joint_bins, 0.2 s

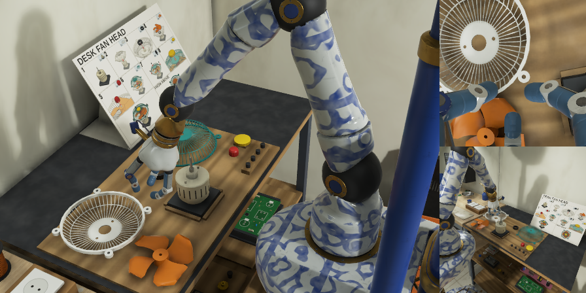R joints 17 19 26 124 -6 19 146, 506 70 126, 33 14 -93, -65 -69 -33, 30, tips 0 -25 146, 19 11 146, -19 11 146. Torso joints 558. Base. Camera -107 801 960, 39 -69 -61, -88 -47 -4

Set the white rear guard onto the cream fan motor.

132 145 131 108 133 153 121 61 128 128 128 128 128 128 128 128 128 128 128 128 128
